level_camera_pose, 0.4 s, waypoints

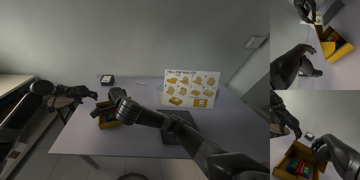R -114 365 340, -30 87 38, -26 -46 85, 0, tips 16 41 122, 26 53 124, 6 54 123, -10 43 55, -22 42 51. L -283 424 391, 5 93 35, -93 17 -32, 73, tips 15 -3 125, 24 -90 126, 7 -91 125, -10 -41 66, -21 -39 60. Base. Head -15 36. Camera 593, 1 65 76, 100 -2 0
R471591335470587538474454585000t500500500i500500500m500500500r500500500l500500500 L429606348505593535407517468073t500500500i500500500m500500500r500500500l500500500 B500500500 E500500

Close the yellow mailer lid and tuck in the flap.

R471592335470588538474454585000t501528485i494485492m500490495 L448611363497599509406500466073
